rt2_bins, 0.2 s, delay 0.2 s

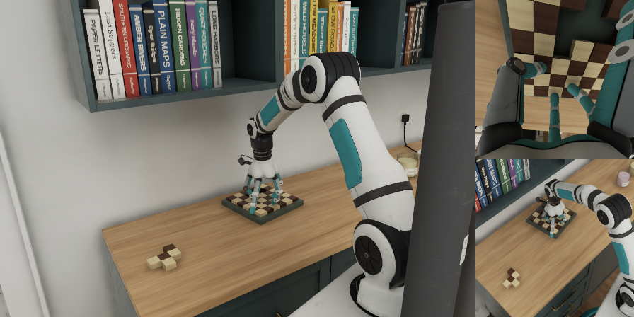R 605 -225 49, 0 -6 -100, -74 -67 4, 52, tips 0 -36 147, 112 -37 129, 19 26 146, -19 26 146, -112 -37 129. Base. Camera -170 560 564, 72 -62 -32, -66 -75 -4

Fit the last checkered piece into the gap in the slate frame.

0 128 163 130 130 127 127 158 128 129 128 128 128 128 128 128 128 128 128 128 128 128 128 128 128 128
